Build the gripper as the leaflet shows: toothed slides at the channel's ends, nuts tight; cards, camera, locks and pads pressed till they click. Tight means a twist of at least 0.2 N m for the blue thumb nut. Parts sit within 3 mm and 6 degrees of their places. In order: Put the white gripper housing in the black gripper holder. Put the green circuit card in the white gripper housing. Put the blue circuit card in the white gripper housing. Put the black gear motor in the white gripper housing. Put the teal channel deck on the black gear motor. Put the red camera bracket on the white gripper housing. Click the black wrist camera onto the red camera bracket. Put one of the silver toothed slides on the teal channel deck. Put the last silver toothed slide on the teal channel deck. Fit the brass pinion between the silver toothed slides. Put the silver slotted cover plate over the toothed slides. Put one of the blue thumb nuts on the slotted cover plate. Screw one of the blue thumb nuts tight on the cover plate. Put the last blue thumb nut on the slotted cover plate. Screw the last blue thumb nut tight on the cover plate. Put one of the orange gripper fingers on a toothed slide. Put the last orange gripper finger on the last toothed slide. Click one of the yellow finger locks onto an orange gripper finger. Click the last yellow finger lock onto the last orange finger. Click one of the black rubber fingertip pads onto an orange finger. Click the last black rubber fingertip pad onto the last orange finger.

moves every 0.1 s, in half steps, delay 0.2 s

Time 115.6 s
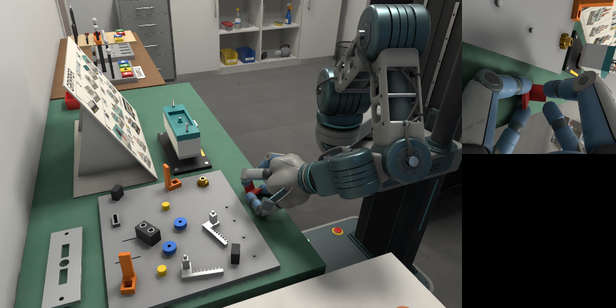C530 R512610410442554561521437575028t500473657i520500654m500520654r470500657e568528406

R503488497t500492500i511500502m500511502r492500500
R506484494t500493500i511500502m500511502
R511474488i510500502m500510502r498500500
R516466484t500499500
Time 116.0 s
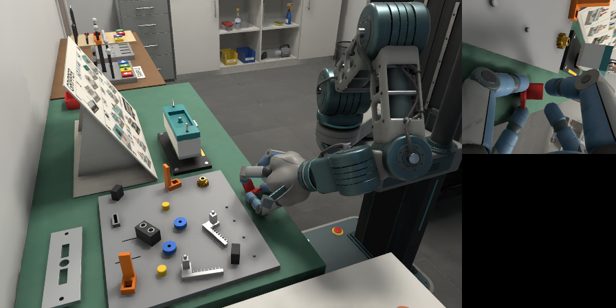C530 R512608410442554561521437575042t500466657i528500656m500528655r464500657e568527407

R513472489m500504501r502500500
R507488495
R500498500i501500500
hold
